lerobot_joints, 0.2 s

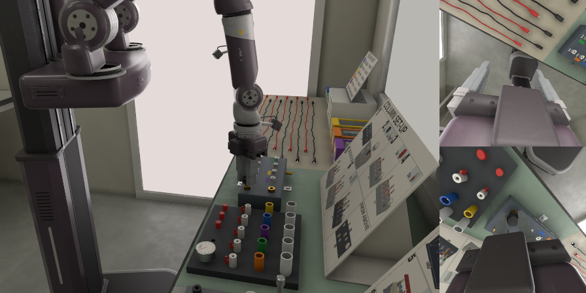R joints 0 43 40 87 -2 8 146, 412 -193 856, 1 -1 -100, -58 81 -1, 24. L joints 5 30 28 96 0 26 -5, 444 219 984, 0 0 -100, 0 -100 0, 94. Torso joints 820. Base. Camera 294 -1039 1297, 5 92 -38, 100 -6 -1
{"right_j1.pos": 0.4, "right_j2.pos": 43.3, "right_j3.pos": 40.3, "right_j4.pos": 87.3, "right_j5.pos": -2.2, "right_j6.pos": 8.4, "right_j7.pos": 146.0, "right_grip.pos": 26, "left_j1.pos": 4.6, "left_j2.pos": 30.0, "left_j3.pos": 27.8, "left_j4.pos": 95.9, "left_j5.pos": 0.0, "left_j6.pos": 26.2, "left_j7.pos": -4.6, "left_grip.pos": 100, "t1.pos": 819.5, "forward.pos": 0.0, "left.pos": 0.0, "turn_left.pos": 0.0}

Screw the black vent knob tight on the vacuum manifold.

{"right_j1.pos": 0.4, "right_j2.pos": 43.3, "right_j3.pos": 40.4, "right_j4.pos": 87.2, "right_j5.pos": -0.3, "right_j6.pos": 8.7, "right_j7.pos": 166.1, "right_grip.pos": 41, "left_j1.pos": 4.6, "left_j2.pos": 30.0, "left_j3.pos": 27.8, "left_j4.pos": 95.9, "left_j5.pos": 0.0, "left_j6.pos": 26.3, "left_j7.pos": -4.6, "left_grip.pos": 100, "t1.pos": 819.5, "forward.pos": 0.1, "left.pos": 0.0, "turn_left.pos": 0.0}
